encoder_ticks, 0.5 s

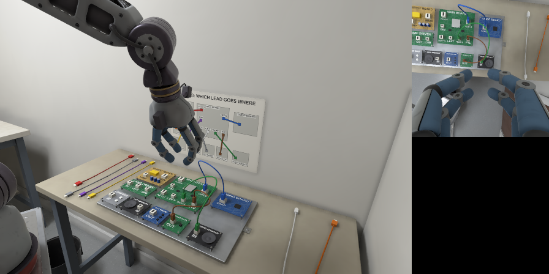R joints 28 -3 120 16 52 22, 697 -151 299, 28 10 -95, 50 -86 6, 24, tips 18 -20 146, 18 20 147, -18 20 146, -18 -20 146. Torso joints 369. Base. Camera 435 -581 531, 57 74 -35, 80 -60 3
2368,2018,3411,2235,2640,2301,24,18,-20,146,18,20,147,-18,20,146,-18,-20,146,369,0,0,2048

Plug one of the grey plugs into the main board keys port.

2028,2043,3435,1875,2605,2415,25,18,-21,146,18,21,147,-18,21,146,-18,-21,146,369,0,0,2048
